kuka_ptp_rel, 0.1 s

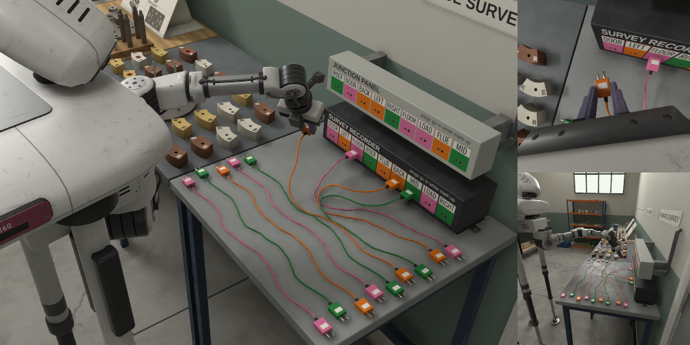R joints -57 94 85 100 -68 -80 -63, 857 99 113, 47 17 -86, 33 -95 -1, 24. Torso joints 618. Base. Camera -122 -757 941, 54 58 -60, 73 -68 0

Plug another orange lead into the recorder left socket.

PTP_REL {A1 0.36, A2 -1.00, A3 0.75, A4 -0.76, A5 -0.06, A6 2.37, A7 4.01}
GRIP(0.0)
SET_torso({t1 1.3})
